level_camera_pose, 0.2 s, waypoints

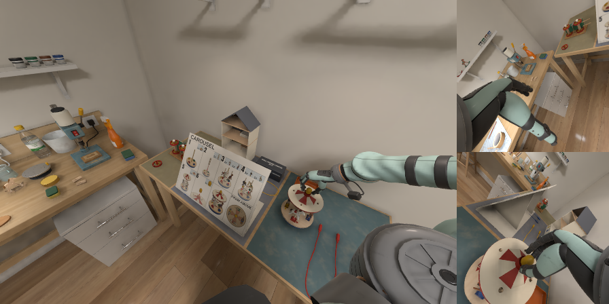R 315 469 363, -1 100 2, -78 -2 62, 22, tips 13 21 105, 20 56 106, 6 56 106. L -543 329 116, 0 100 0, 40 0 -92, 81, tips 13 10 103, 18 -89 104, 3 -90 105. Base. Camera 654, 1 62 78, 100 -2 0
R579617341499600502422498562022t500500500i500500500m500500500 L364582279500600500540500408081t500500500i500500500m500500500 B500500500

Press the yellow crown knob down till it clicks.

R579616341499600502422498562022t500501500i500500499
